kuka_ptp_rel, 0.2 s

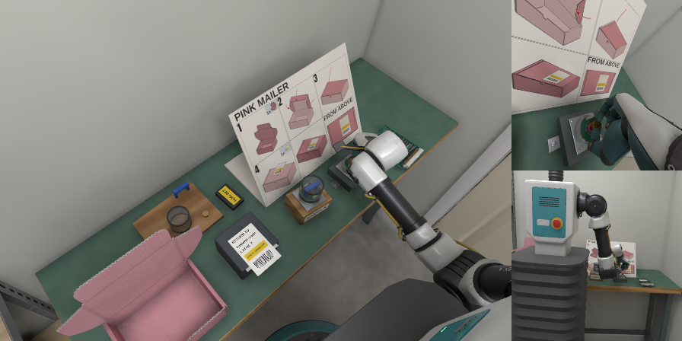R joints 4 14 98 -10 -75 43, 453 -371 888, 0 2 -100, 76 -65 -1, 4, tips 18 33 106, 19 60 107, 6 44 63, -10 42 57, -22 41 51. Torso joints 450. Base. Camera 148 206 1738, 44 -32 -84, -57 -82 1

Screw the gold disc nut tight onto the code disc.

PTP_REL {A1 6.19, A2 -5.41, A3 -8.41, A4 -13.45, A5 -10.21, A6 20.87}
GRIP(0.0)
SET_ring({ring_x 0.4, ring_y 1.7, ring_z -0.8})
